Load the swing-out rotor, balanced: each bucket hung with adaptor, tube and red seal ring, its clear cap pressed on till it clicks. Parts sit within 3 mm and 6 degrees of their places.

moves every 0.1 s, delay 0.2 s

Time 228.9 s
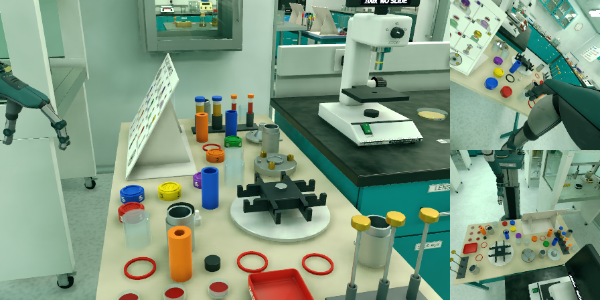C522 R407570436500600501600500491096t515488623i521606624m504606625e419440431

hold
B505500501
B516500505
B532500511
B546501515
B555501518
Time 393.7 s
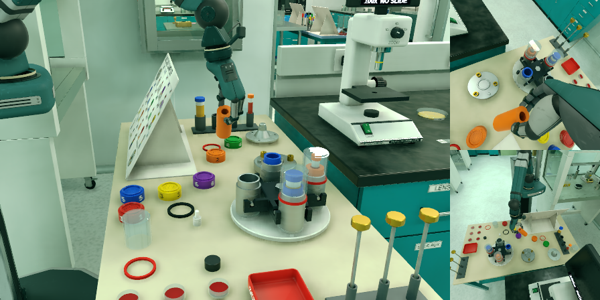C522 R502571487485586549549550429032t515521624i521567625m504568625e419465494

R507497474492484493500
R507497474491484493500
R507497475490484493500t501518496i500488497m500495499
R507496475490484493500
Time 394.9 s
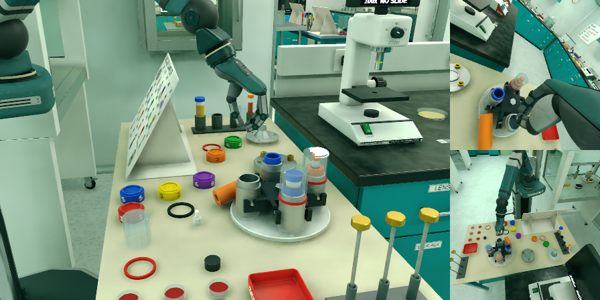C522 R511568454492600500595508469003t516540621i520554622m504561624e417465485

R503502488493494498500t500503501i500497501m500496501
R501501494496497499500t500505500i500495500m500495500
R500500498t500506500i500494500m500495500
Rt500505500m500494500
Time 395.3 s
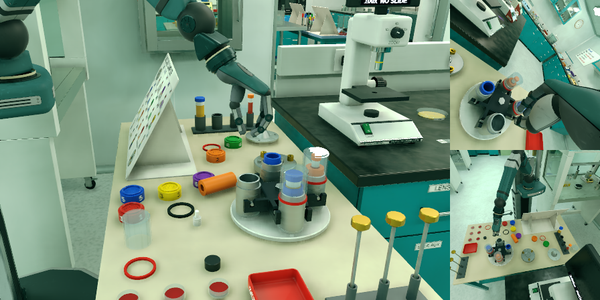C522 R513568446497599484599500483008t515534624i521557626m504558625e418466483

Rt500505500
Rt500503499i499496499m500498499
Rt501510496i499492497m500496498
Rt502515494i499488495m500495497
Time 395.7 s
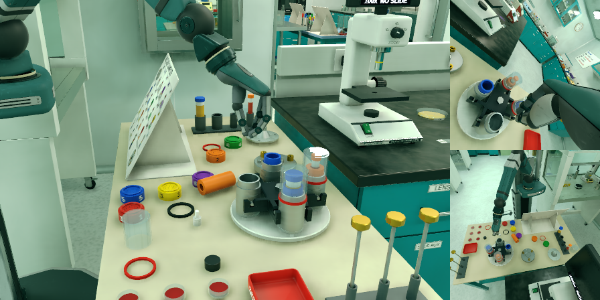C522 R513568445498598483599500484000t515540625i521552626m504552626e418466483

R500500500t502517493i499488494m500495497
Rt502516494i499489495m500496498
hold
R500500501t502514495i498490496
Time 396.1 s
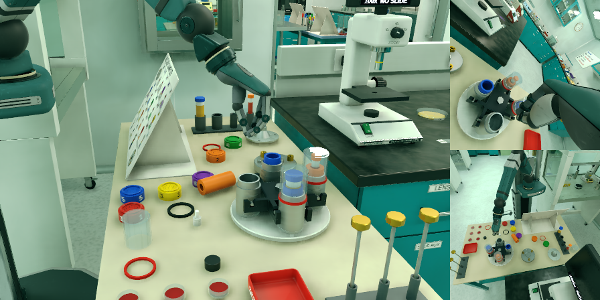C522 R513568445498598483599500484000t515543624i522550625m504549624e418466483

R500504505502502500500t502512495i497491496m501497499
R499509511505504501500t502511496
R498517520509507502500m501497499
R498522528512510502500t502511496i499491496
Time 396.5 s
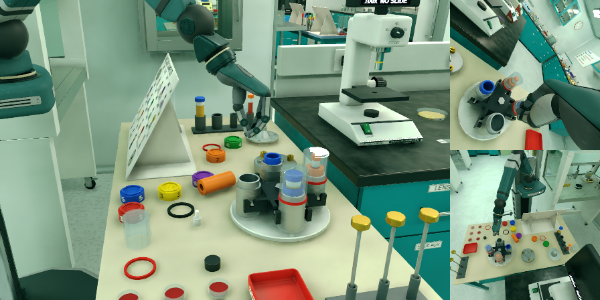C522 R513569447497599485598500482000t514544623i521551625m504549624e418466483

R498526533513512503500t502511496m500498498
R498528534513513503500
R498528535513513504500t502510496i500491497m500498499
R498528535513513504500
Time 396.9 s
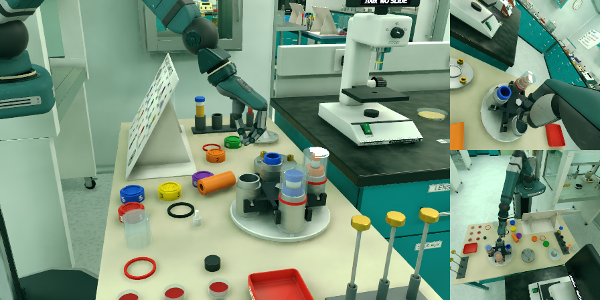C522 R512580461492600505594509467000t514543624i520551625m504550624e422470486

R498528536512514504500
R497530536511514505500
R498532536511513505500
R498533533509512505500
